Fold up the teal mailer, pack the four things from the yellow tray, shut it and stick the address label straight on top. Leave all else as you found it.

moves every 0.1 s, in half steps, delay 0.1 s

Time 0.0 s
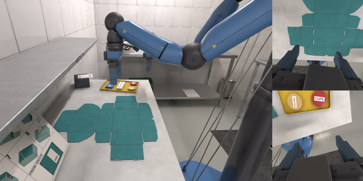C526 R523598546500600500508500600094e588555502 L476569414500600500508500600094e549536392

hold
B502498506
B507494521
B513489539
B518486550
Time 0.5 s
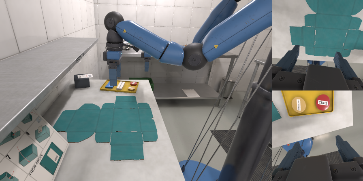C526 R517598543500600500503500600094e585555501 L476569409500600500504500600094e549536390

B519485552
B516487545
L500500500 B510492529
B503498511
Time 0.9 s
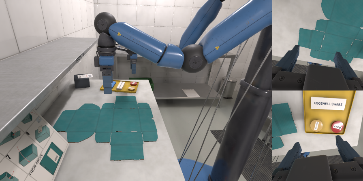C526 R492599531501600500489500599094e566555499 L471570392501600500489500599094e547536384

hold
hold
hold
hold
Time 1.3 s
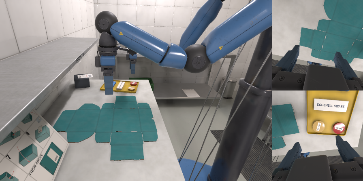C526 R493598529500600500488500599094e564555499 L473569391500600500488500599094e547536383

hold
hold
hold
hold
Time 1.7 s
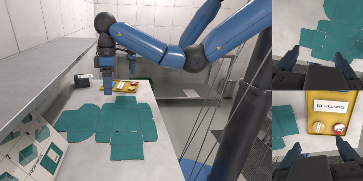C526 R491599530500600500488500599094e564555499 L471570391500600500488500599094e548536383

hold
R477506464500502502460 L497536490500502502460
R448516429500502502460 L488576483500502504460
R437520416500502502460 L484590478500502504460
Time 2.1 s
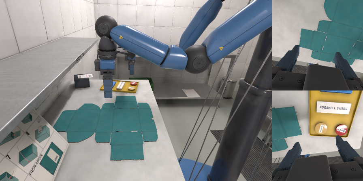C526 R489599524499600500489500599094e563555498 L472575390499600500489500599094e548536383

R438518414500502504460 L482588476500504504500
R440516414500502504460 L486586477500504504460
R443516416500502504460 L490584479499504506460
R443516418499504506460 L490584481499504506460
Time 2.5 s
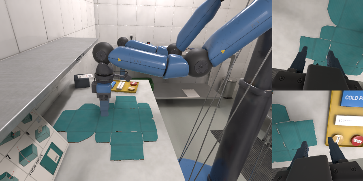C526 R474604505497600500491500600054e556552492 L468595385497600500492500600047e550538381

R443516418497504506460 L490578483499502506460
R441516418498502504460 L493548489
R445516425500502502500 L496516496
R466508453500502502460
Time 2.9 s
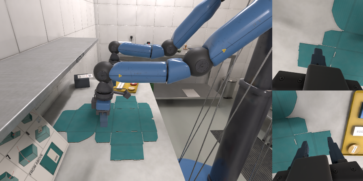C526 R462608487495600500493500600045e546546486 L466609382494600499493500600000e549537379

R489500485500500502463
L502496500
R504498504
hold
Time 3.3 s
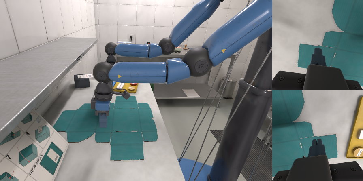C526 R459608483494600500493500600000e542543483 L466608381494600499493500600000e549537379

hold
hold
hold
hold
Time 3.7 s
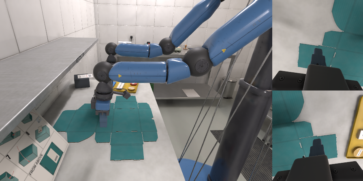C526 R459608483494600500493500600000e542543484 L466608381494600499493500600000e549537379

R502504500 L502502500
R502516500e502518500 L502516502e500518500
R500532500e502536500 L502534500e500536500
R500546500e500544500 L500546500e500542500
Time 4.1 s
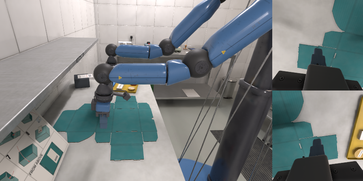C526 R459611483494600500493500600000e542544484 L466611382494600499493500600000e549539379

R498550500e500542500 L498550500e498538500
R500546500e500540500 L498546500e498538500
R500538500e500540500 L500538500e500540500
R502530500e502542500 L502530500e502542498
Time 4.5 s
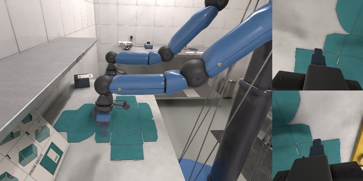C526 R459622483494600500493500600000e542554483 L466622382494600499493500600000e548548379

R502516500e502534500 L502518500e502534498
hold
hold
hold
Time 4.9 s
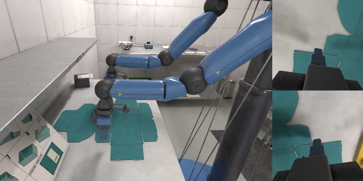C526 R459625483494600500493500600000e543561484 L466625382494600499493500600000e549555379

hold
R500504500 L500504500
R500526498 L502524504500502500500
R502548496 L501544506
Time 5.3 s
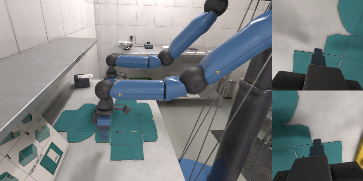C526 R459626483494600500493500600000e542560484 L466626382494600499493500600000e549554379

R502546496 L502546504
R500534498 L500536502
R500526500 L500526502
R502520500 L500520500
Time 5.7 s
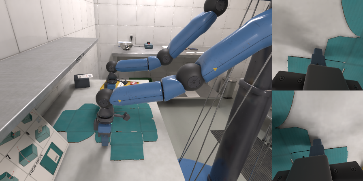C526 R459636483494600500493500600000e541559483 L466635383494600499494500600000e546551380

R502512500
hold
hold
R511504491 L509504511
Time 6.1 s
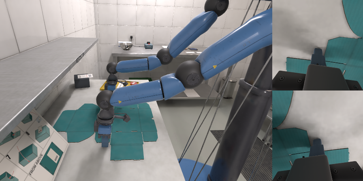C526 R459637483493600500493500600000e540558483 L466637383493600499494500600000e544549380

R522502482 L518502520
R537502489 L534500523
R552502503 L550500521502500498500
R565502512 L565500516
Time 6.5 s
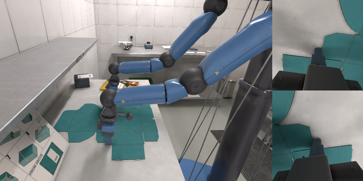C526 R464637481493600500493500600000e545562482 L470637386494600499494500600000e550555381

R571502515 L571500515
R575500513498500498500 L575500513
R577502509 L575500509500500498500
R578502505500500498500 L578502505
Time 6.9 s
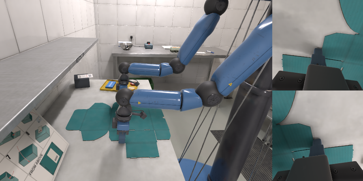C526 R480637483494600499493501600000e561572484 L486637389494600500494500600000e567568381

R578502503 L578502503
R576502499 L574500499500500498500
R571502496500500498500 L571500496
R561502494 L563500496500500498500
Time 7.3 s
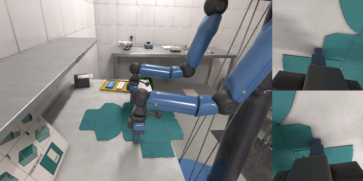C526 R496637484494600499493500600000e578578484 L503637389495600500494500600000e583575380

R549500494 L551500495
R528500497500500498500 L526500496500500498500
L508502499
R500502500
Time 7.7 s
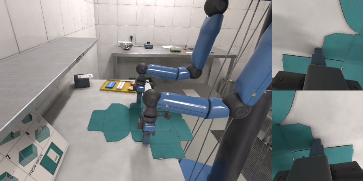C526 R505637483495600500493500600000e588580484 L512637388496600500494500600000e593578379

L498500500
R498500500 L496500500
R488500501 L486500497
R478500500 L478500496
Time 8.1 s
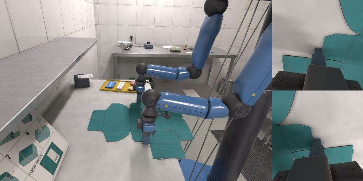C526 R505637483496600500493500600000e588579484 L511637388496600500494500600000e593578379

R480500496 L484500501
R493500493 L491500505
L499500506
R503498494 L501498506
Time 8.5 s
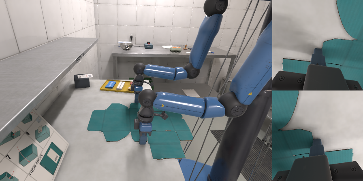C526 R502637483496600500493500600000e584579484 L508637388496600499494500600000e590577379

R503490494 L502490504
R501482494498500500500 L499480506
R501474492 L499472510
R501468488 L499466514
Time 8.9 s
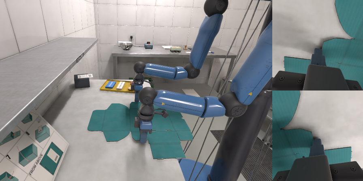C526 R502635482496600500493499600000e584579483 L508635388496600499494501600000e590577379

R502462478 L500462520
R502462476496500500500 L500462522504500500500
R500484502482500498500 L500486498518502502500
R497514530468498497500 L501516468532502503500
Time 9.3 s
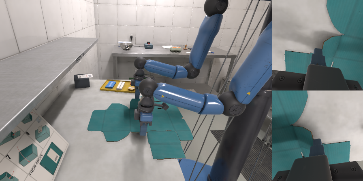C526 R502626479496600498493502600000e584579483 L508626392496600502494498600000e589577380

R497540530464498499500 L503540470536502501500
R499552514466498499500 L501550486534502503500
R502534504480500498500 L500534496520500502500
hold
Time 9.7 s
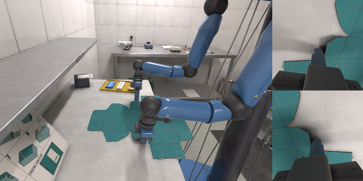C526 R502635484498596473492527596000e582579487 L508635386494596526495473596000e591578376

R500500500
hold
R500500498500500502500 L502500502500500502500
R501500488499500506500 L499500512499500506500
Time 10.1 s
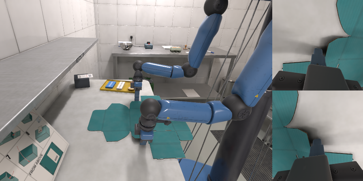C526 R502636484498596472493528596000e582578487 L508635387494596527495473596000e591578375

R502496476499500510500 L498498522499500510500
R505482470 L497482528
R503466468 L499466534
R505468450 L497466552502502500500
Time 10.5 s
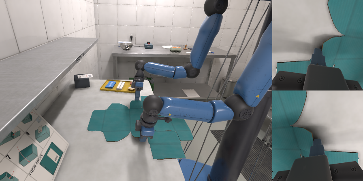C526 R502632480492596473492527596000e585579486 L508632391489596526496473596000e594578376

R506478432498498500500 L498478568
R502480432498498504500 L494480568502502504500
R502476436497498508500 L492476564501500508500
R506492434 L496490564
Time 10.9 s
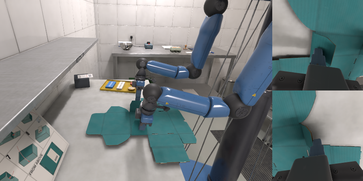C526 R502626467490596472491527596000e587580484 L507627404487596527497473596000e594578379

R508512434 L498510564
R505536442 L497534556
R502550456 L498550544
R500538476 L498540524
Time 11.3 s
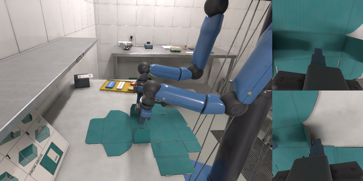C526 R504630455489595472490527596000e589580482 L506629416486595527497473596000e592578382

R499518492 L499518508
R500506498 L500504502
R502494504 L502496496
R500464526 L503464472
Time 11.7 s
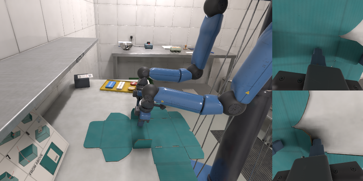C526 R504635451489595471490528596000e589580482 L506635419486595527498472596000e591578382

R497438554 L505438446
R494452582500502496500 L506452418500500496500
R493480594501500492500 L507482404501500492500
R496496562501500494500 L504496438
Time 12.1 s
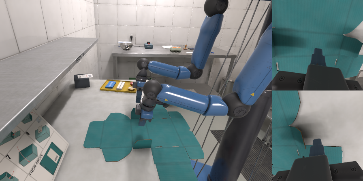C526 R503625465491595471491528596000e588580483 L507625405487595527497472596000e593578380

R498502522 L500500478498502498500
hold
hold
R502498500
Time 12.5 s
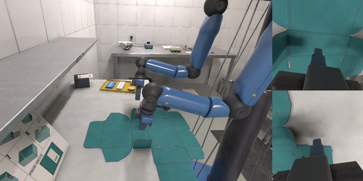C526 R502626471493596471491528596000e586579484 L507625400490596527497472596000e593578378

B493500500
B481501500
B466502499
B455503499
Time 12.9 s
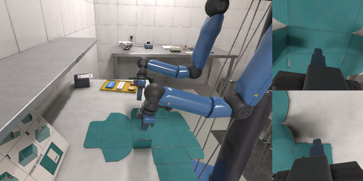C526 R507626471493596472492528596000e590579485 L511626400490596527497472596000e596578378

B446503499
B441503499
R502498500500500500500 B440503499
B443503500
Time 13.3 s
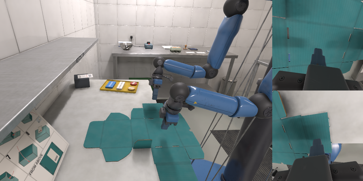C526 R533625473492596472492528596000e613579486 L538625402489596527498472596000e619578380

B449503500
B457502499
B467502499
B480501500
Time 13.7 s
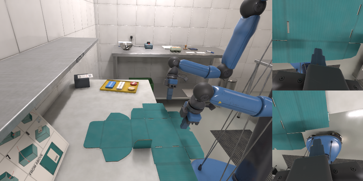C526 R555625475492596472492528596000e636579488 L559625404489596527498472596000e642578382

B493500500
hold
hold
hold
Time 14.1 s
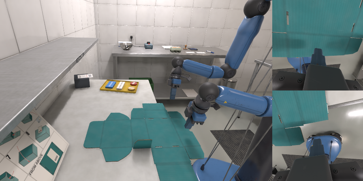C526 R558625475493596472492528596000e642579488 L562625404489596527498473596000e648578382

hold
hold
hold
hold
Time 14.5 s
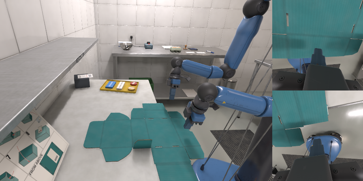C526 R558625475493596472492528596000e641579488 L562625404490596527498472596000e647578382

hold
hold
B500501500
B500510498
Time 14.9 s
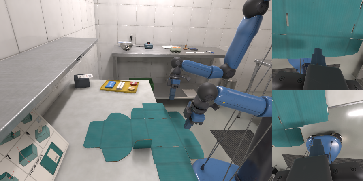C526 R558626475493596472492528596000e641579488 L562626404490596527498473596000e647578382

B500523496
B500534494
B500537494
B500531495
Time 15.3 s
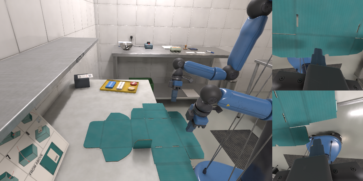C526 R560626467492595471493528596000e643579480 L563625396490596527499473596000e648578374

B500516498
hold
hold
hold
